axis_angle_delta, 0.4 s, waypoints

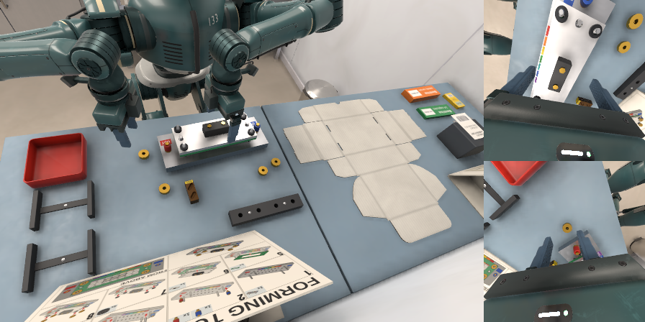R 350 -248 957, 0 2 -100, -88 47 1, 47. L 391 -24 957, 0 0 -100, 100 7 0, 106. Base. Camera 769 -238 1440, -43 36 -83, 45 88 16

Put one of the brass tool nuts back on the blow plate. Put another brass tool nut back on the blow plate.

right position: 0.1 1.1 -2.6; rotation: -0.08 0.08 0.99 0.9
left position: 6.1 6.7 0.6; rotation: -0.01 0.00 1.00 14.4; gripper: 8.6
base: 0.0 0.0 0.0
